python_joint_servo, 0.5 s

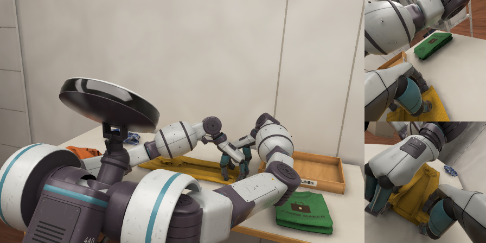R joints 118 25 -62 48 102 -89 -71, 948 -158 823, 0 0 -100, -6 100 0, 31, tips 22 31 153, 30 83 155, 6 83 154. L joints 109 11 -58 75 82 -79 -31, 819 -167 823, 0 0 -100, -5 100 0, 30, tips 21 -32 154, 30 -83 155, 6 -84 155. Torso joints 233. Base. Camera -482 -473 1487, 88 37 -30, 40 -92 3
right.servo_j([2.060, 0.432, -1.080, 0.841, 1.786, -1.560, -1.244])
right.gripper.move(0.031)
right.move_thumb(0.022, 0.031, 0.153)
right.move_index(0.030, 0.083, 0.155)
right.move_middle(0.006, 0.083, 0.154)
left.servo_j([1.911, 0.186, -1.013, 1.315, 1.437, -1.383, -0.539])
left.gripper.move(0.030)
left.move_thumb(0.021, -0.032, 0.154)
left.move_index(0.030, -0.083, 0.155)
left.move_middle(0.006, -0.084, 0.155)
torso.move(0.233)
base.move(0.000, 0.000, 0.000)

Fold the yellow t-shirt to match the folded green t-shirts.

right.servo_j([2.057, 0.420, -1.082, 0.841, 1.778, -1.556, -1.236])
right.gripper.move(0.016)
right.move_thumb(0.022, 0.038, 0.153)
right.move_index(0.030, 0.073, 0.154)
right.move_middle(0.006, 0.074, 0.154)
left.servo_j([1.903, 0.197, -1.009, 1.323, 1.439, -1.383, -0.543])
left.gripper.move(0.010)
left.move_thumb(0.021, -0.043, 0.154)
left.move_index(0.030, -0.073, 0.155)
left.move_middle(0.006, -0.072, 0.155)
